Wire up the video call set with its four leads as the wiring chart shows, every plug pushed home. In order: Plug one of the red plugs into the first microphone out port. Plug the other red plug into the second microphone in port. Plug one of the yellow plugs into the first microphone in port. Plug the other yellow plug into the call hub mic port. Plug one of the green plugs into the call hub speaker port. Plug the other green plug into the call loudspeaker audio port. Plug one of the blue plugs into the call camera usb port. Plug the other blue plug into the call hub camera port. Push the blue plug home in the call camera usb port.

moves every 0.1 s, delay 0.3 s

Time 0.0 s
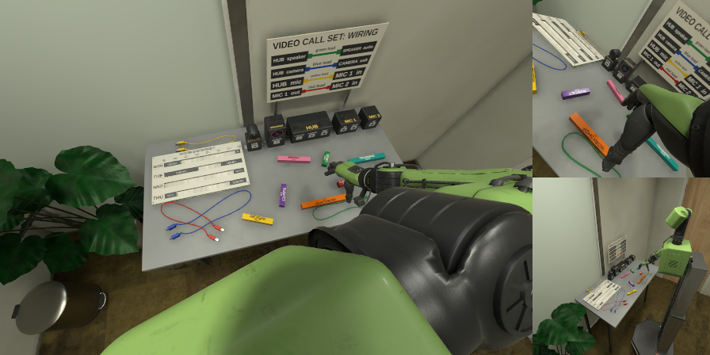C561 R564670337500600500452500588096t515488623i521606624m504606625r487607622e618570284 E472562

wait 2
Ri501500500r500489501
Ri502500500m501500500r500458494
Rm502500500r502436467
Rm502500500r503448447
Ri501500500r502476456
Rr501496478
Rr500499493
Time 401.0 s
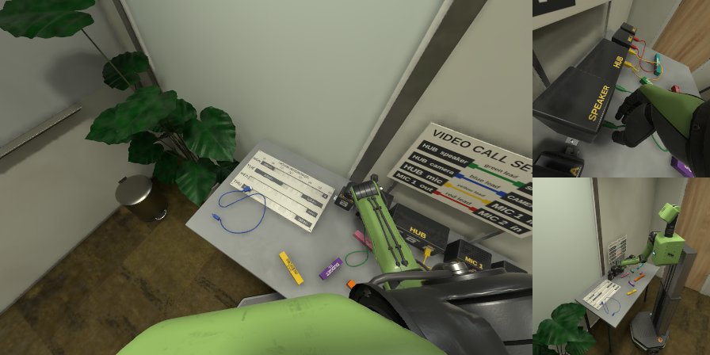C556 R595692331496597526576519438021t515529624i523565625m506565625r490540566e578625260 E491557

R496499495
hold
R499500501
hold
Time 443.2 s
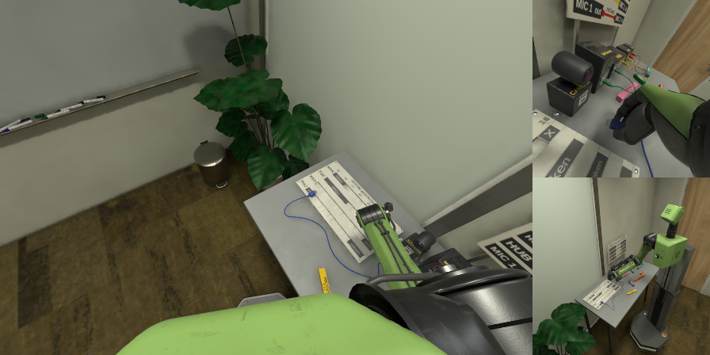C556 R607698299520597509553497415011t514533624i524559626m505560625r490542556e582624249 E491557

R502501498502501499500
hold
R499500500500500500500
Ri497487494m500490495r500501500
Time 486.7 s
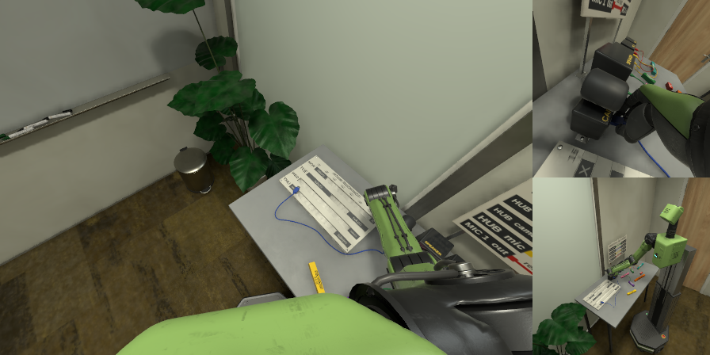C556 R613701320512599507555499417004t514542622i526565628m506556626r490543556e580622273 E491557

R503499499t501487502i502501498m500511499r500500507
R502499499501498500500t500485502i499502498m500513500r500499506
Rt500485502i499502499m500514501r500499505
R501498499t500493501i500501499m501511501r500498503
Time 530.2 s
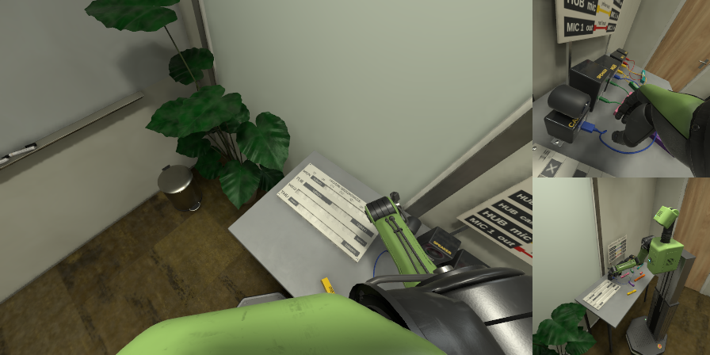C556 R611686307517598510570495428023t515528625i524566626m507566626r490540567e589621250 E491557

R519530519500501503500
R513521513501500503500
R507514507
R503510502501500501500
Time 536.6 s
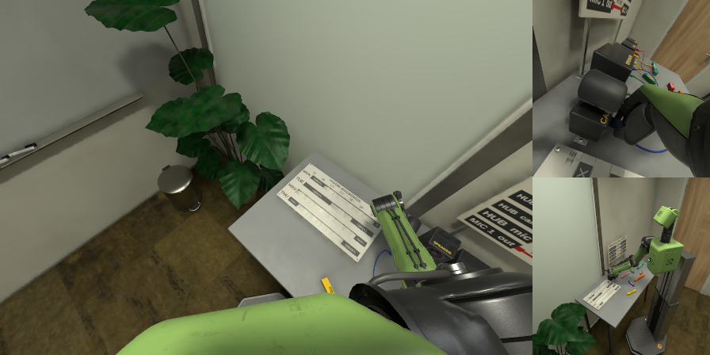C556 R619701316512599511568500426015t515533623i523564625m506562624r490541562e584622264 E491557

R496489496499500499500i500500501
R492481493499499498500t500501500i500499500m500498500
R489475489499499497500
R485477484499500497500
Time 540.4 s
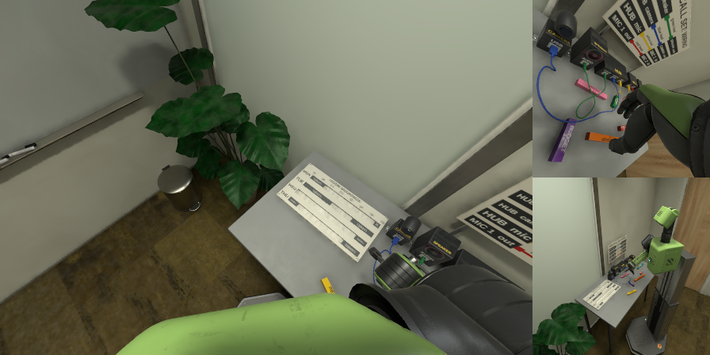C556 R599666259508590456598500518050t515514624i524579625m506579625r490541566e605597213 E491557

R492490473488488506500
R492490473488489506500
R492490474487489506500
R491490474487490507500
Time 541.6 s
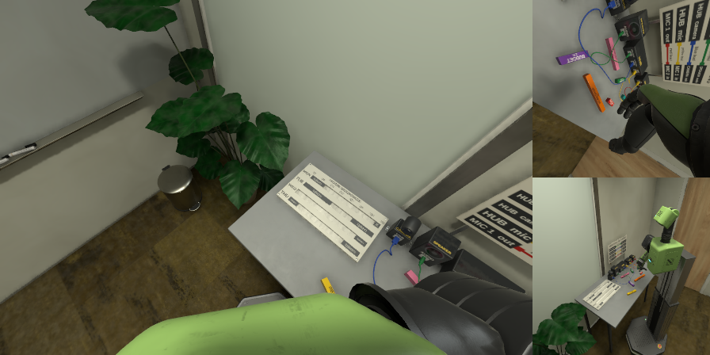C556 R592655231515566426580535548050t515514624i524579625m506579625r490541566e606584201 E491557

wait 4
R508513502504504498500
R516527503509508496500
R520534504512510496500
R521535504513509498500
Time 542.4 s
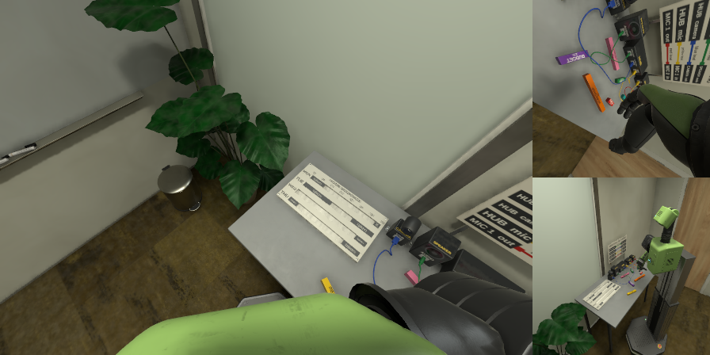C556 R592655231515566427581534547050t515514624i524579625m506579625r490541566e607584201 E491557

R521534504513508499500
R520532503513508500500
R518530503514508501500
R517529503514508502500
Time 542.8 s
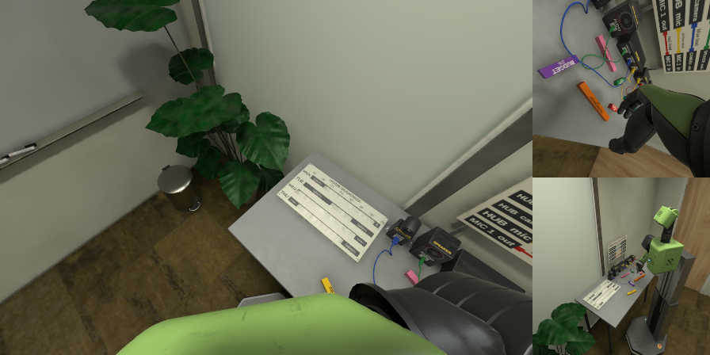C556 R601671233508577437588523540050t515514624i524579625m506579625r490541566e608584203 E491557

R515527502514507504500
R512524501513506506500
R510522501511502507500
R508521501509498508500
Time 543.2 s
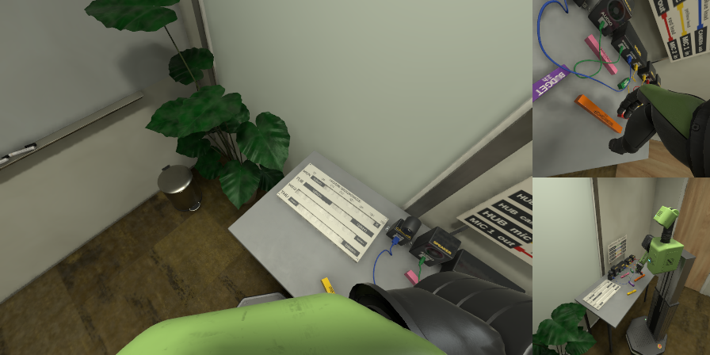C556 R608685235499588453592519533050t515514624i524579625m506579625r490541566e608583203 E491557

R507520500509497509500
R507518499509497509500
R506515499508497508500
R504512499507497508500
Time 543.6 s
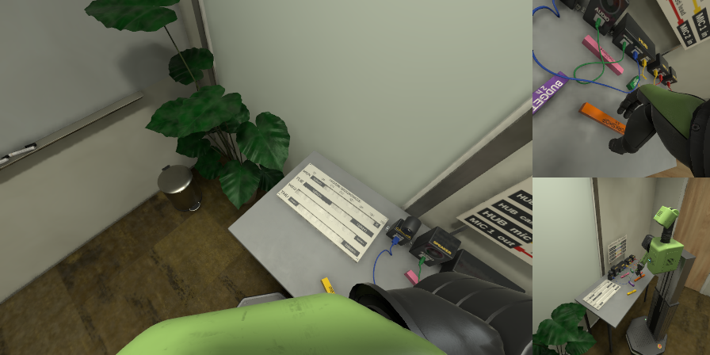C556 R611694236489593466591523534050t515514624i524579625m506579625r490541566e609583203 E491557

R503510499507497507500
R503508499507497507500
R502507499507498508500
R501506497506498507500
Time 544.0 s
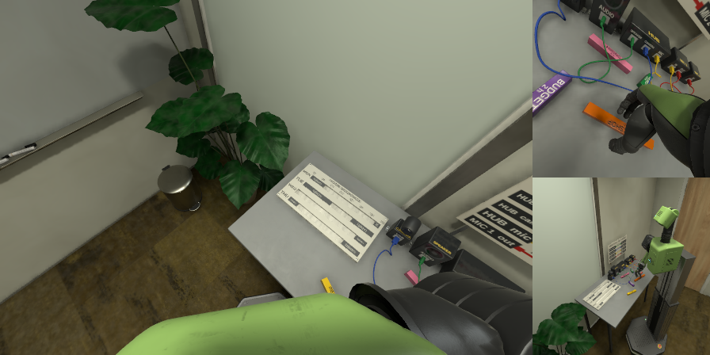C556 R613702235477595477585531542050t515514624i524579625m506579625r490541566e608582202 E491557

R496504495502497503500
R490501495497497498500
R487500494494495496500
R486499492493493496500
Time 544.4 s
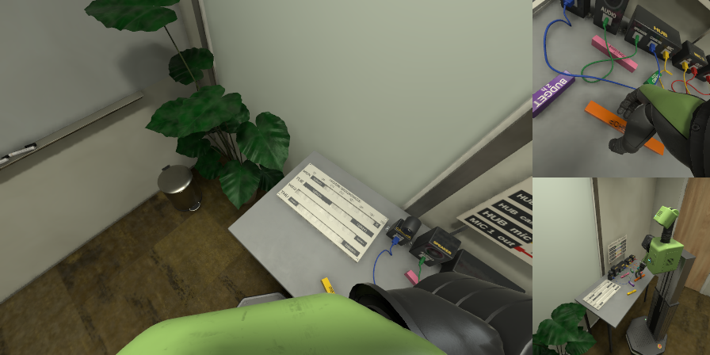C556 R613704234468593485580536548050t515514624i524579625m506579625r490541566e607583201 E491557

R487499491493492497500
R489499491494493498500
R493500494497496499500
R496500497499498500500
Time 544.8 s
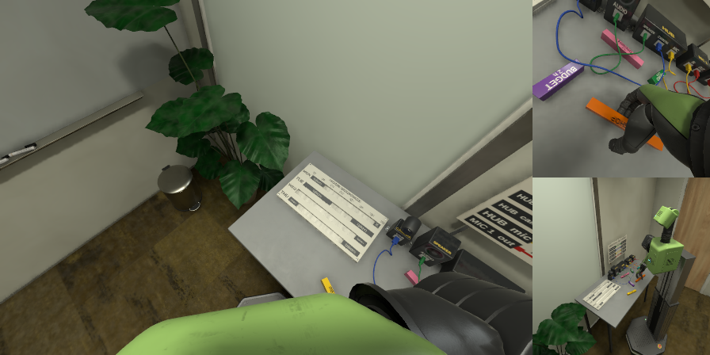C556 R608704231474593474578536552050t515514624i524579625m506579625r490541566e605584199 E491557

hold
hold
hold
R500494502497501496500
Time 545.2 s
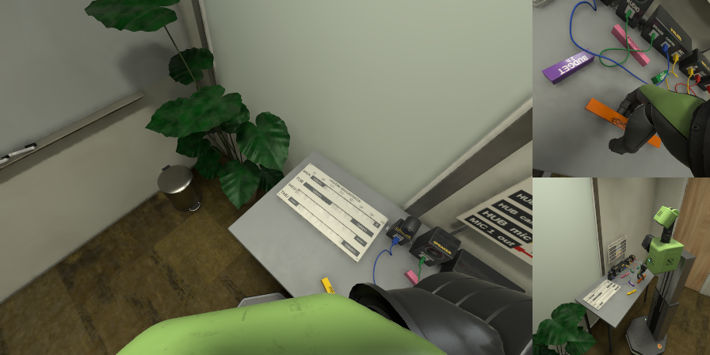C556 R606704229477592469575537555050t515514624i524579625m506579625r490541566e603584198 E491557

R500489504494502493500
R498485505492503492500
R496483505492503491500
R495480504491502491500
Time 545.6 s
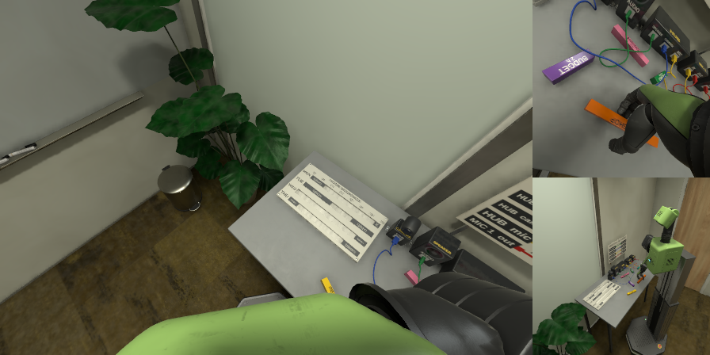C556 R606702230481592465578536552050t515514624i524579625m506579625r490541566e604584198 E491557

R493476503491502491500
R488466503490503490500
R483457503489504489500
R481452502489503490500
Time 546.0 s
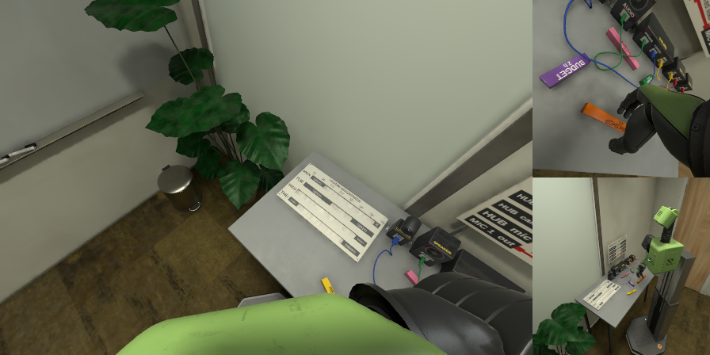C556 R605693231491588454584531544050t515514624i524579625m506579625r490541566e605584199 E491557

R481452502490503491500
R484455501492502492500
R487462500493502494500
R493478499
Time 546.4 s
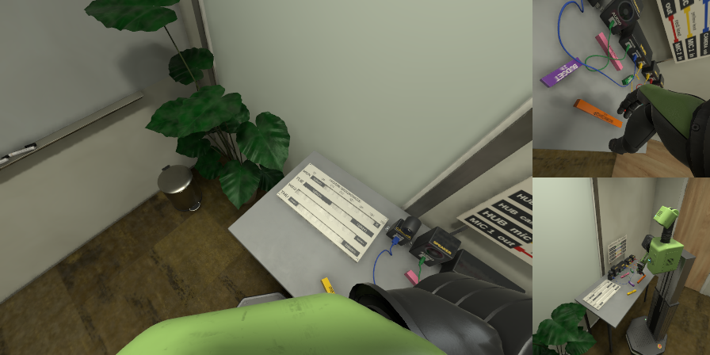C556 R598673232502581442590524536050t515514624i524579625m506579625r490541566e606583200 E491557

hold
R500500500499500500500
hold
hold
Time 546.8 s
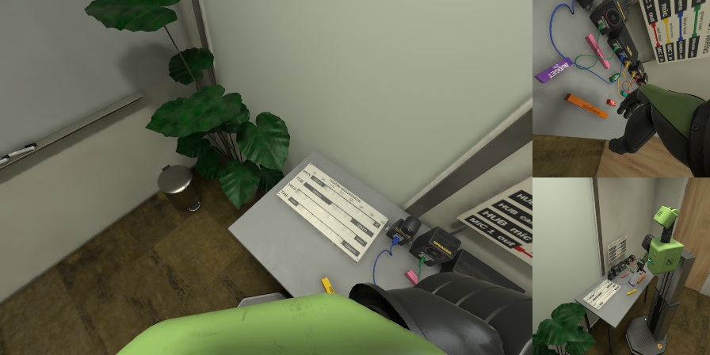C556 R594662231506578437592520533050t515514624i524579625m506579625r490541566e607583200 E491557

hold
hold
hold
R500501500
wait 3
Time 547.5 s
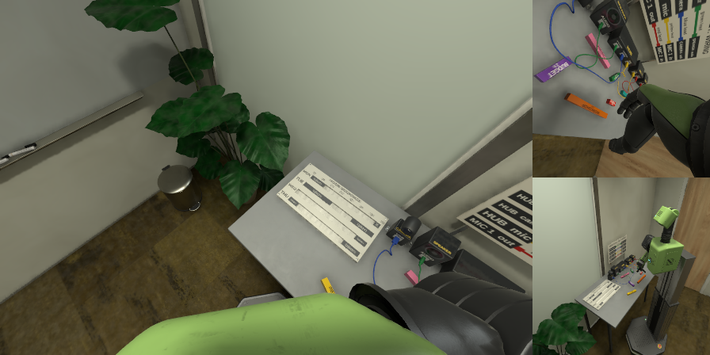C556 R594662232506577437592520533050t515514624i524579625m506579625r490541566e606583200 E491557

hold
hold
hold
hold
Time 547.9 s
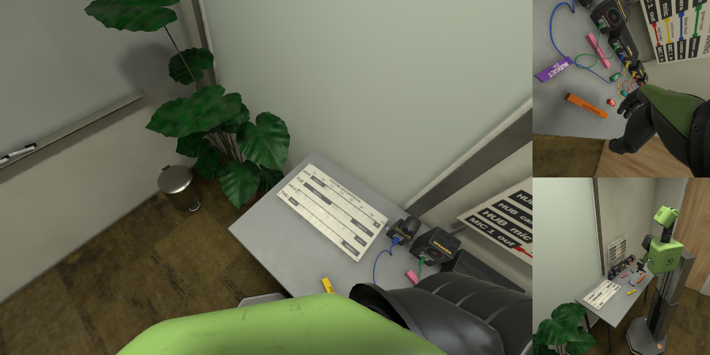C556 R594663232505577437592521533050t515514624i524579625m506579625r490541566e606584200 E491557

hold
hold
hold
hold
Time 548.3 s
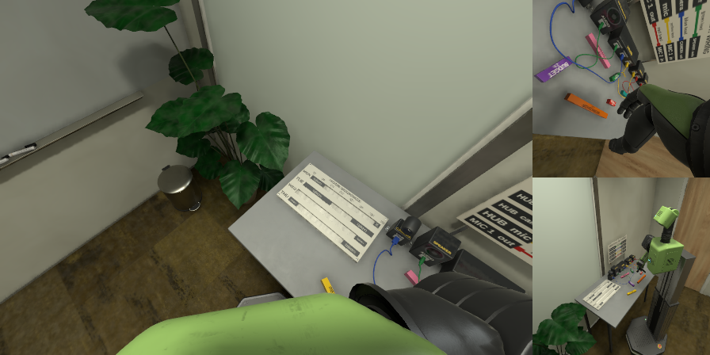C556 R594663232505577437592521533050t515514624i524579625m506579625r490541566e606584200 E491557

done
